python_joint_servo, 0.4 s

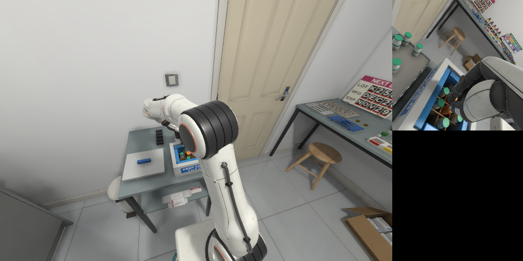R joints -20 22 94 -66 107 81, 558 55 135, -17 -2 -99, 0 -100 2, 0, tips 21 59 176, 34 73 178, 9 74 177, -14 59 86, -30 57 78. Torso joints 494. Base. Camera 23 135 709, 73 -20 -65, -26 -97 0
arm.servo_j([-0.353, 0.381, 1.641, -1.151, 1.865, 1.417])
arm.gripper.move(0.000)
arm.move_thumb(0.021, 0.059, 0.176)
arm.move_index(0.034, 0.073, 0.178)
arm.move_middle(0.009, 0.074, 0.177)
arm.move_ring(-0.014, 0.059, 0.086)
arm.move_little(-0.030, 0.057, 0.078)
torso.move(0.494)
base.move(0.000, 0.000, 0.000)

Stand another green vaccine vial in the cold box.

arm.servo_j([-0.316, 0.438, 1.561, -1.176, 1.664, 1.442])
arm.gripper.move(0.024)
arm.move_thumb(0.021, 0.043, 0.177)
arm.move_index(0.034, 0.088, 0.178)
arm.move_middle(0.009, 0.089, 0.178)
arm.move_ring(-0.014, 0.057, 0.093)
arm.move_little(-0.031, 0.056, 0.082)
